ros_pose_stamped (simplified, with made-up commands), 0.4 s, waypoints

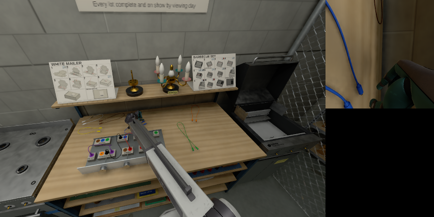R 896 153 56, 24 -69 -69, 95 32 0, 8, tips 15 29 122, 15 66 123, 6 36 87, -9 31 79, -18 32 70. Base. Camera 39 152 825, 77 -18 -61, -23 -97 0
pose: {position: {x: 0.8964, y: 0.1532, z: 0.0557}, orientation: {x: 0.534, y: 0.747, z: -0.230, w: 0.322}}
gripper: {position: 0.0077}
thumb: {thumb_x: 0.0150, thumb_y: 0.0286, thumb_z: 0.1224}
index: {index_x: 0.0154, index_y: 0.0664, index_z: 0.1228}
middle: {middle_x: 0.0059, middle_y: 0.0363, middle_z: 0.0870}
ring: {ring_x: -0.0085, ring_y: 0.0311, ring_z: 0.0786}
little: {little_x: -0.0179, little_y: 0.0321, little_z: 0.0701}
base: {forward: 0.0000, left: 0.0000, turn_left: 0.000}

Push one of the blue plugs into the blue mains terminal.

pose: {position: {x: 0.8954, y: 0.1547, z: 0.0455}, orientation: {x: 0.533, y: 0.749, z: -0.227, w: 0.320}}
gripper: {position: 0.0074}
thumb: {thumb_x: 0.0148, thumb_y: 0.0287, thumb_z: 0.1225}
index: {index_x: 0.0150, index_y: 0.0664, index_z: 0.1227}
middle: {middle_x: 0.0059, middle_y: 0.0364, middle_z: 0.0872}
ring: {ring_x: -0.0086, ring_y: 0.0310, ring_z: 0.0782}
little: {little_x: -0.0177, little_y: 0.0322, little_z: 0.0704}
base: {forward: 0.0000, left: -0.0001, turn_left: 0.000}
